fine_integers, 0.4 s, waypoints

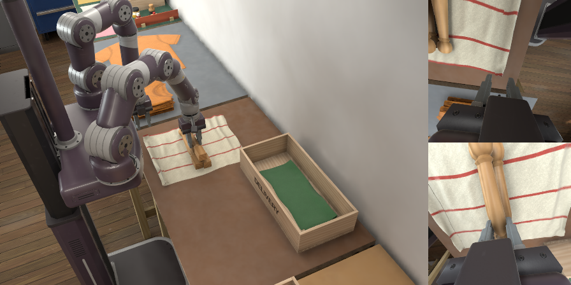R 374 101 863, 0 -3 -100, 100 0 0, 29. L 212 277 886, 0 0 -100, -100 0 0, 35. Base. Camera 67 -1070 1923, 24 71 -66, 93 -37 -6
37418,10127,86284,22039,22063,-390,2908,21198,27700,88583,22225,-22161,52,3458,0,0,0

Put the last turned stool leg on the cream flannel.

37462,10200,85483,22039,22073,-313,1916,21170,27701,88578,22241,-22164,43,3458,5,-1,1
